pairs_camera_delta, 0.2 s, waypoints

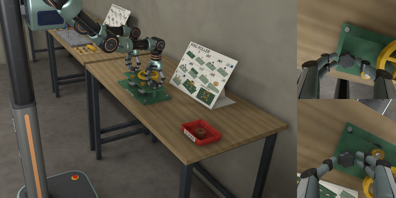R 38 -89 1796, -3 89 45, -83 -27 48, 46, tips 0 -32 146, 12 31 147, -12 31 147. L -99 -203 2012, -3 89 45, 67 35 -65, 45, tips 0 32 145, 12 -30 147, -12 -31 147. Base. Camera 1687, 3 -89 -45

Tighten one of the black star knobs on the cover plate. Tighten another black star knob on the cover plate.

R: position x=+0 y=+0 z=+0 rotation rx=+0.5 ry=-17.5 rz=-8.7 thumb thumb_x=+0 thumb_y=+0 thumb_z=+0 index index_x=+0 index_y=+0 index_z=+0 middle middle_x=+0 middle_y=+0 middle_z=+0 | L: position x=+0 y=+1 z=+0 rotation rx=+0.8 ry=-17.2 rz=-8.7 grip=+1 thumb thumb_x=+0 thumb_y=+1 thumb_z=+0 index index_x=+0 index_y=+0 index_z=+0 middle middle_x=+0 middle_y=+0 middle_z=+0 | base forward=+0 left=+0 turn_left=+0.0
